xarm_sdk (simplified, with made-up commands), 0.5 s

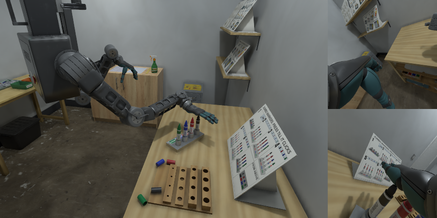R 607 -474 98, 0 -47 -88, 3 -88 47, 29, tips 55 104 74, 27 143 97, 5 153 102, -17 145 97. L 454 70 270, 0 0 -100, -100 0 0, 96, tips 15 12 123, 21 -106 124, 4 -106 125, -13 -107 122. Camera -189 -1026 669, 59 67 -44, 76 -65 2
right.set_servo_cartesian([606.7, -473.6, 98.1, 151.8, 0.7, 1.6])
right.set_gripper_position(260)
right.move_thumb(55.2, 103.8, 74.4)
right.move_index(26.6, 143.2, 96.9)
right.move_middle(4.5, 153.2, 102.0)
right.move_ring(-17.3, 145.0, 97.1)
left.set_servo_cartesian([454.0, 70.0, 270.4, 180.0, 0.0, -90.0])
left.set_gripper_position(850)
left.move_thumb(15.1, 12.0, 123.1)
left.move_index(21.1, -105.7, 124.2)
left.move_middle(4.0, -106.2, 125.3)
left.move_ring(-12.5, -106.9, 121.5)

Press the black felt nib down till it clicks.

right.set_servo_cartesian([607.1, -472.7, 91.9, 152.0, 0.6, 1.7])
right.move_index(26.6, 143.3, 96.8)
left.set_servo_cartesian([454.3, 70.1, 270.4, 180.0, 0.0, -89.9])
